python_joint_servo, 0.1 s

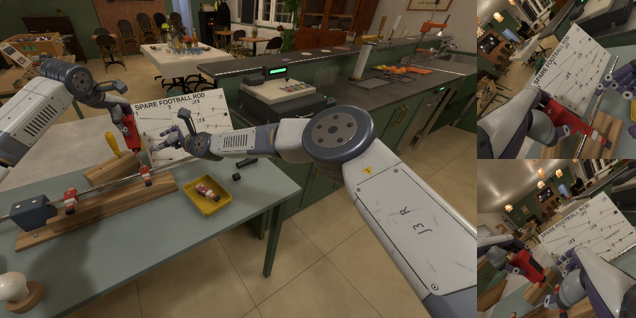R joints 100 -11 -126 58 161 11 40, 674 280 242, 1 94 -35, 100 -1 0, 46, tips 15 5 125, 15 89 126, 6 43 74, -10 40 66, -21 39 60. L joints 80 49 -56 71 63 -75 16, 701 389 272, 3 0 -100, -100 0 -3, 33, tips 27 -22 124, 20 -73 125, 5 -68 125, -12 -66 122, -27 -88 110. Torso joints 722. Base. Head 2 38. Camera 134 3 597, 79 3 -62, 4 -100 0
right.servo_j([1.752, -0.185, -2.204, 1.010, 2.816, 0.194, 0.700])
right.gripper.move(0.046)
right.move_thumb(0.015, 0.005, 0.125)
right.move_index(0.015, 0.089, 0.126)
right.move_middle(0.006, 0.043, 0.074)
right.move_ring(-0.010, 0.040, 0.066)
right.move_little(-0.021, 0.039, 0.060)
left.servo_j([1.395, 0.862, -0.970, 1.248, 1.105, -1.317, 0.284])
left.gripper.move(0.033)
left.move_thumb(0.027, -0.022, 0.124)
left.move_index(0.020, -0.073, 0.125)
left.move_middle(0.005, -0.068, 0.125)
left.move_ring(-0.012, -0.066, 0.122)
left.move_little(-0.027, -0.088, 0.110)
torso.move(0.722)
base.move(0.000, 0.000, 0.000)
head.move(0.035, 0.665)

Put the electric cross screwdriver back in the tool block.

right.servo_j([1.689, -0.082, -2.063, 1.010, 2.638, 0.032, 0.628])
right.gripper.move(0.034)
right.move_thumb(0.015, 0.015, 0.125)
right.move_index(0.015, 0.080, 0.126)
right.move_middle(0.006, 0.043, 0.073)
left.servo_j([1.407, 0.854, -0.975, 1.242, 1.095, -1.335, 0.290])
left.gripper.move(0.019)
left.move_thumb(0.010, -0.061, 0.108)
left.move_index(0.020, -0.046, 0.117)
left.move_middle(0.005, -0.060, 0.122)
head.move(0.034, 0.664)
